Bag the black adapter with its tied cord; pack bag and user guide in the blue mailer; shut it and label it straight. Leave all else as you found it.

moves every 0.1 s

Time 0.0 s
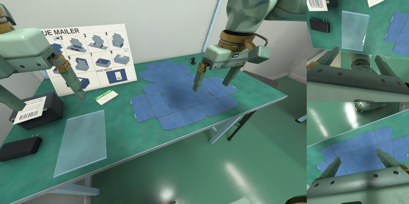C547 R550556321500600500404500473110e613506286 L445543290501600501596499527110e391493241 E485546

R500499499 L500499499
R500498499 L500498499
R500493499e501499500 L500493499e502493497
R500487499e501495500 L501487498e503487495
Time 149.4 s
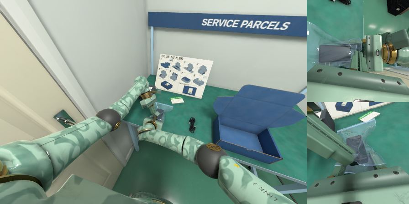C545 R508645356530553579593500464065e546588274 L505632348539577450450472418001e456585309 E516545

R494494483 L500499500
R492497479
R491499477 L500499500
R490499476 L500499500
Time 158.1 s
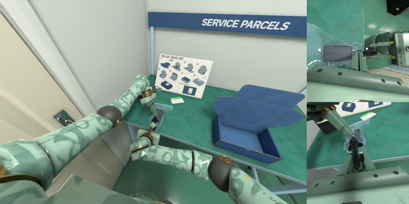C545 R502637335526553581595500470034e555596268 L505630349539577449449472419001e457582310 E516545

R505499517500499500500
R505499517 L500499501
R506500517 L500499501500499500500
R506500517500499500500
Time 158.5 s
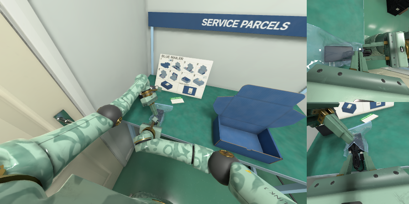C545 R504637343525553581596500471034e556593271 L506630350539577449449472418001e457581311 E516545

R506500517 L500499500
R507500517e501489509
R507500517 L501498501
R507500516
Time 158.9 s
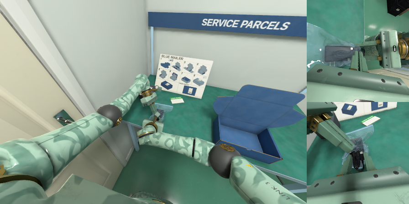C545 R507637350525553581596500471034e556588275 L506629350539577450450472418001e457581311 E516545

R504500509
R501499503
hold
hold
R500501499500500500490
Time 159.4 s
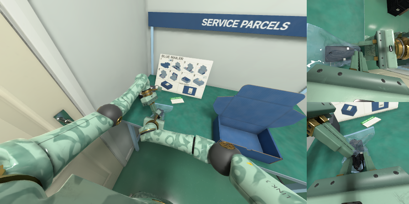C545 R508637353524553581596500471034e556587275 L506629350539577450450472418001e458581311 E516545

R500502499
R500502499
R500501499500500500513
hold
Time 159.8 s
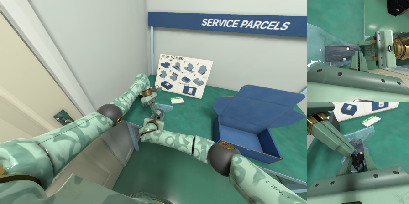C545 R508638353524553581596500471046e555588275 L506629350539577450450472418001e458581311 E516545

hold
hold
R500499500
hold
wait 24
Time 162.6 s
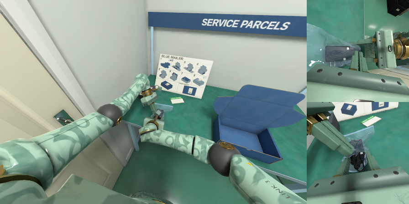C545 R508638353524553581596500471046e555588275 L506629350539577450450472418001e458581311 E516545

hold
hold
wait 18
R499499497
R495498487
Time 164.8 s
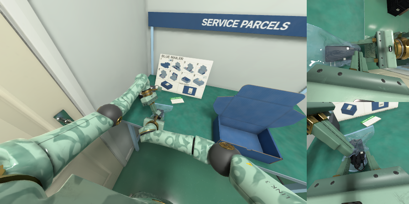C545 R507638352525553581596500471046e555588275 L506629350539577450450472418001e458581311 E516545

R491497476
R489497470
R489499471
R493500482
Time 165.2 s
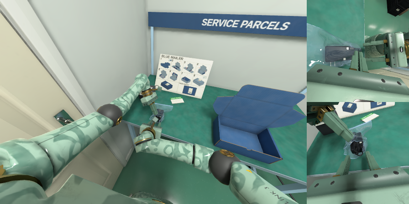C545 R504637341524553581596500472046e556593271 L506629350539577450450472418001e458581311 E516545

hold
hold
R501500500500500500477
hold
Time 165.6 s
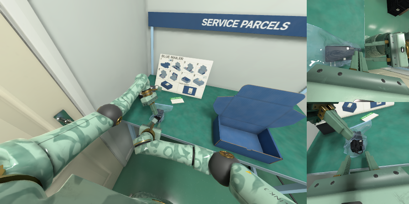C545 R503637340524553581596500471029e556594270 L506629350539577450450472418001e458581311 E516545

hold
hold
R500499500500500500477
hold
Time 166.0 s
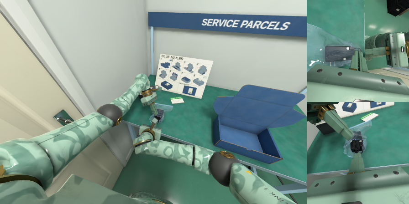C545 R503637340524553581596500471000e556594270 L506629350539577450450472418001e458581311 E516545

hold
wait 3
R501502504500502500500
R503503509
R504502511501502501500
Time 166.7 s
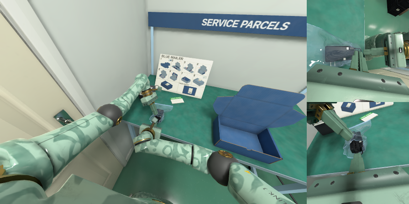C545 R504638342526553581595500470000e555593271 L506629350539577450450472418001e458581311 E516545

R504500511
R504499511500500500500
R504499511
R505500512
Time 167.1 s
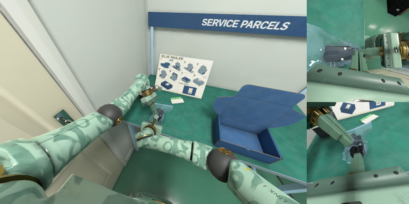C545 R505638347526553581595500469000e554591272 L506629350539577450450472418001e458581311 E516545

R505500512
R504500511
R504500511
R504499512
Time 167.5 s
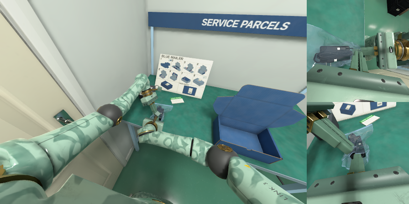C545 R507638352526553581595500469000e554589274 L506629350539577450450472418001e458581311 E516545

R504499511
R503499506
hold
hold
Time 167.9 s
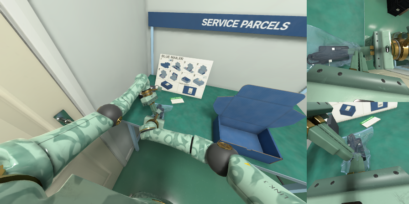C545 R509638355526553581595500469000e554588275 L506629350539577450450472418001e458581311 E516545

hold
R494497487e503502499
R489494473
R487493466
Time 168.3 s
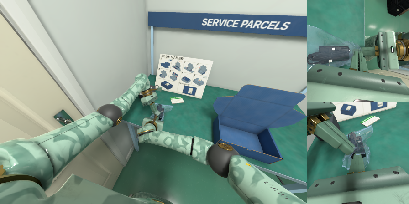C545 R506637349526553581595500469000e555589274 L506629350539577449450472418001e457581311 E516545

R488494466
R488495467
R489495469 L500501500501500501500
R493496480 L499505498504499506500
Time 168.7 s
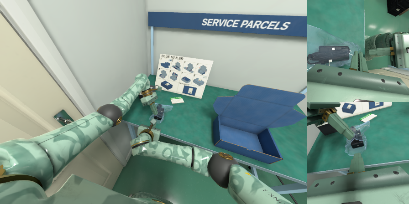C545 R501635336526553581595500469000e555595269 L506629350539577450450472418001e457581311 E516545

L498509495508499511500
L498511493510498513500
L498510493511498514500
L498510493511498514500e500515488
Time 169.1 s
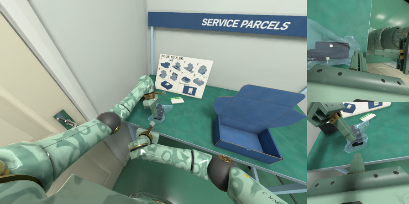C545 R501634334526553581595500469000e555596268 L505633348525589462457475413001e455588306 E516545

L498509494510498513522e502512489
R500500499 L499505496506499508500
hold
L500500500500500500500
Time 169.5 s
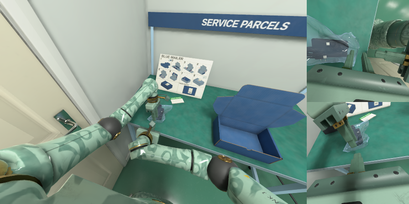C545 R501635334526553581595500469000e555596268 L505636347514595471461479410023e456592303 E516545

L500497500500500500500
L501483502502500503500e494492508
L501468504505499506500e487482517
L501459504506499507500e484474523
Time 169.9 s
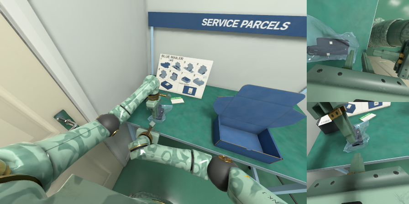C545 R501634334526553581595500469000e555596268 L505629348510596475463480409023e453588307 E516545

L501461503505499506500e486470523
L500475502
L500490501500500501500
hold
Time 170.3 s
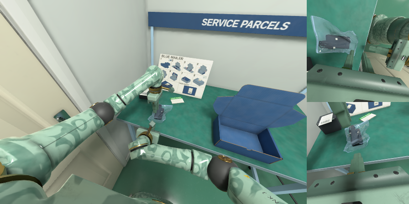C545 R501634334526553581595500469000e555596268 L505619349505598479464482408023e449580313 E516545

hold
hold
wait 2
L501498500
hold
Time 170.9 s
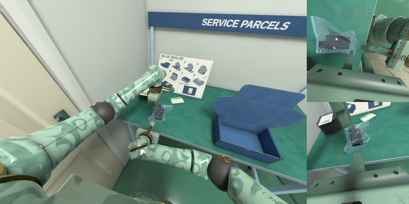C545 R501634334526553581595500469000e555596268 L505618349505598479464482408023e450580313 E516545

L500499499
hold
hold
L503486512507500498500e497491505
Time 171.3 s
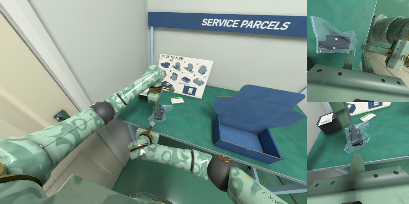C545 R501634334526553581595500469000e555596268 L505618348505598479464482408023e450580313 E516545

R504499498500501501500 L507473524514500496500e497486508
R526494492500506507500 L508467529517500495500
R550490484499513514500e545513484 L509468529517500495500
R563488481499516517500e552514477 L510467529517500496500
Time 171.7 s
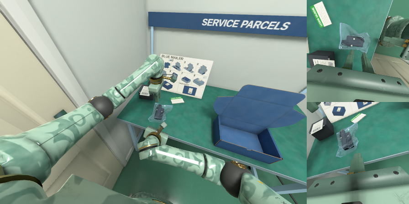C545 R514632330528557577590512458000e564599264 L509605362512599504464508407023e449575316 E516545

R565487481500517517500e551512472 L510466529518500496500
R564487481500517517500e548510469 L508466529518500495500
R564487480499518517500e545506467 L507468527516500495500
R565488480499518517500 L505480516510500497500
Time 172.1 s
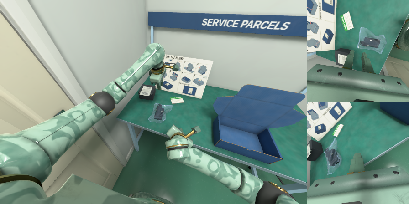C545 R538627323530565570574530440000e585603252 L512592372518595525465530411023e451571317 E516545

R565487481499518517500
R564487481499518517500 L500499500
R563487480499518517500
R563488480499517517500e545479464
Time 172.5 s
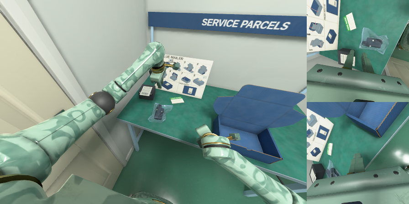C545 R568621313528574561544546423000e603601237 L512591374519594528466533412023e452570317 E516545

R563488480500517517500
R563487481499518518500
R562487481499517518500
R562487480499517517500
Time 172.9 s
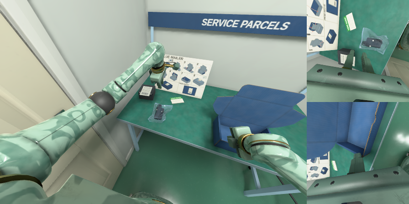C545 R594616306522581554510553416000e622586220 L512591374519594528466533412023e451570317 E516545

R562487480499517517500
R562487481499517517500
R558487482499516516500
R536490489500510510500
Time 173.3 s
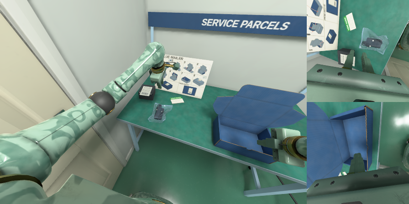C545 R619611298514586548478550416000e633563204 L512591374519594528466533412023e451570317 E516545

R513495496
hold
hold
hold
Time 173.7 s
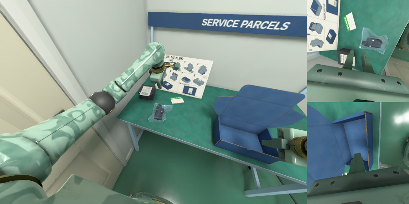C545 R620610298514586548477550417000e634558202 L512591374519594528466533412023e451570317 E516545

B502498498
B505494496
B509490493
B513485490
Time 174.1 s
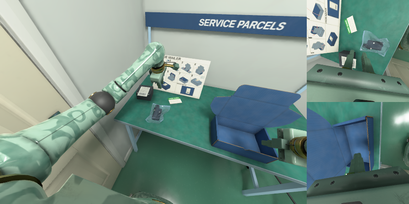C545 R620610298514586548477550417000e633559202 L513591374519594528466533412023e450570317 E516545

B517481486
B519478484
B521476482
B524473481
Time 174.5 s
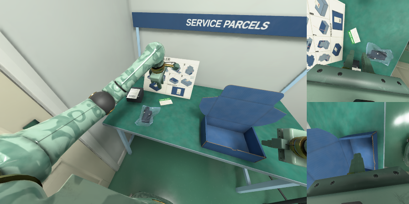C545 R620610298514586549477550417000e633559202 L513591374519594528466533412023e449570316 E516545

B526471479
B527469478
B527469477
B527469478
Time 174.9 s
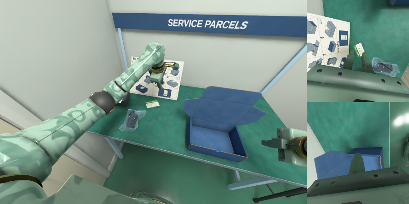C545 R620610298514586548477550417000e632559202 L512591374519594528466533412023e449570316 E516545

B526470478
B525471479
B523473481
B521476483
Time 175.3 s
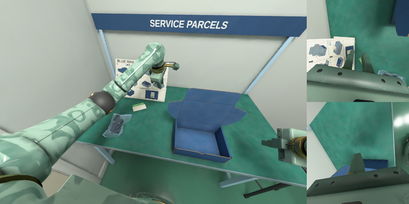C545 R620610298514586548477550417000e632559202 L512591374518594528466533412023e449570316 E516545

B518479485
B515483487
B512487490
B509491493
